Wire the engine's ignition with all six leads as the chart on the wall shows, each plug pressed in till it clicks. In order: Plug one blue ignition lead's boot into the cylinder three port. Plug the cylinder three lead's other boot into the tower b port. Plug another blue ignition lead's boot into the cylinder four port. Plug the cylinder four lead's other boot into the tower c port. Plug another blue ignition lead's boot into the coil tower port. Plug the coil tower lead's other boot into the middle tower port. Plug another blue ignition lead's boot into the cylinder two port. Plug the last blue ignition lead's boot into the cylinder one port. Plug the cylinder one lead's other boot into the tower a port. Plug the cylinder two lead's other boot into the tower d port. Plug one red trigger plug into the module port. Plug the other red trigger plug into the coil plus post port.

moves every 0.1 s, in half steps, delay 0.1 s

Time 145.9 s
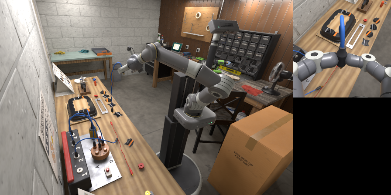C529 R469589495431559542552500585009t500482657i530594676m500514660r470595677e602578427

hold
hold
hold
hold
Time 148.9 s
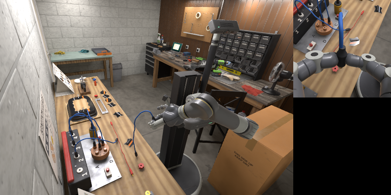C529 R520624401437565543557500582009t500482657i530594676m500514660r470595677e638628409

R481536398495500495500
R474540401497498496500
R466544406498494498500
R457550411498492500500
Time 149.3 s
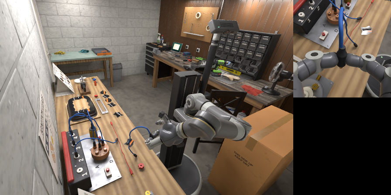C529 R516631382440567543558499582009t500482657i530594676m500514660r470595677e629627406

R452554418501490504500
R443560427503486506500
R432562437503484508500e440548488
R422560450504484512500e446548491
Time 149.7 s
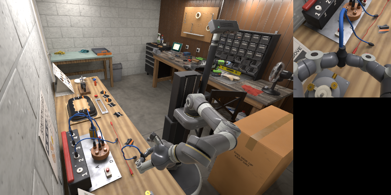C529 R506643364436565540552499585009t500482657i530594676m500514660r470595677e614632402

R414558462504484514500e453546497
R408554479504482516500
R402550494505482518500
R398542506505482518500
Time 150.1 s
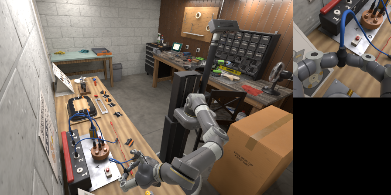C529 R487655355426557536543499590009t500482657i530594676m500514660r470595677e602643401

R395536517506484517500
R397532527505486518500e469556506
R396530533505486518500e469556508
R398526539505486518500e469550508
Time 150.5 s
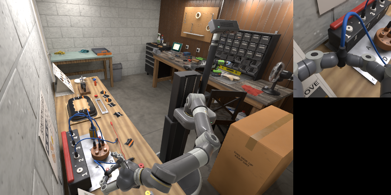C529 R465664358417546530534500594009t500482657i530594676m500514660r470595677e594653402

R399524543504488516500e465544513
R400524547502488516500e463540513
R402526550502488514500e466542517
R415530553504490512500
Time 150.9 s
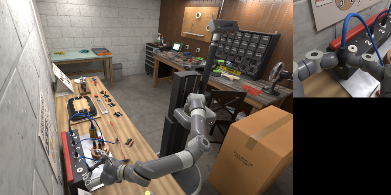C529 R441670368409535523525500597009t500482657i530594676m500514660r470595677e584665406

R427530555502492512500
R443530551501492508500
R460526542501494506500
R479514525
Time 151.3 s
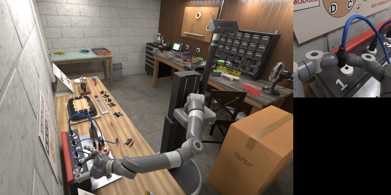C529 R427676378406529519520499598009t500482657i530594676m500514660r470595677e580670408

R493504509500498502500
hold
hold
hold
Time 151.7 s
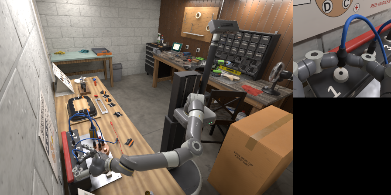C529 R425678381405527518518500598009t500482657i530594676m500514660r470595677e580672409

hold
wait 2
R498514502500500498500
R498526502499500496500
R498524502
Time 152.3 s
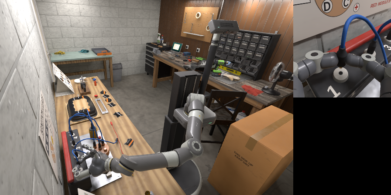C529 R424679381406528518518500598009t500482657i530594676m500514660r470595677e579672409

R500516500
R500512500
R500512500
R500514500
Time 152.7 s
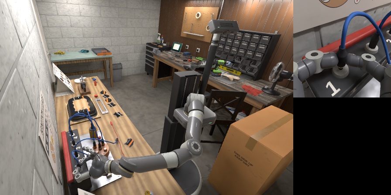C529 R424684382406529518518499598009t500482657i530594676m500514660r470595677e579674409

R500518500
R498522500e498504502
R496526501e500500500
R498530500
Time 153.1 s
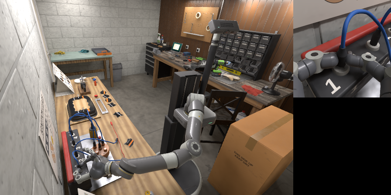C529 R424686381406529518518499598009t500482657i530594676m500514660r470595677e579674410

R498534500e500504502
R496528501e500502502
hold
hold
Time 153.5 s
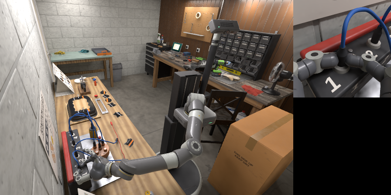C529 R424687381406528517518500598009t500482657i530594676m500514659r470595677e579673409

hold
R496514503t500509496m500484492
R496502503t500500501m500499500
R496502503t500498500m500501500
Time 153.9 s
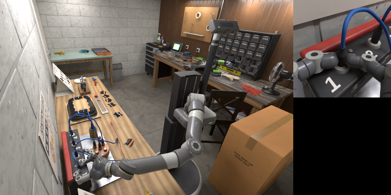C529 R424687381406529517518500598009t500482657i530594676m500515660r470595677e579672409

R496502503t500497500m500502500
Rt500496499m500502499
Rt500495500i500509496m500506500r500509496
R498500500t500494501i500519490m500506500r500517491
